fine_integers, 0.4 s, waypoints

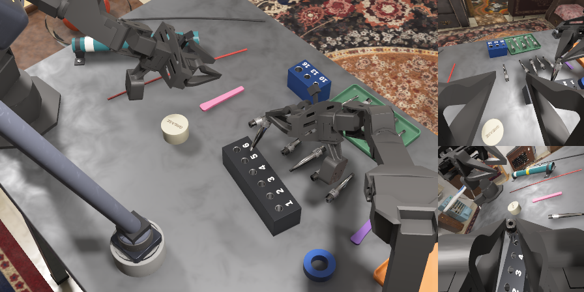R 311 -62 166, -20 89 -40, 88 -2 -48, 13. L 304 85 200, 65 -45 -61, -53 -85 6, 42. Camera -340 -557 1109, 44 44 -78, 67 -74 -3
31144,-6191,16596,-16431,-11812,-5143,1320,30418,8484,20044,24983,-6711,11934,4201

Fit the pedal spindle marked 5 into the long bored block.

28111,-5076,16448,-15704,-14706,-6172,933,30137,10222,20062,24989,-6635,11943,4144
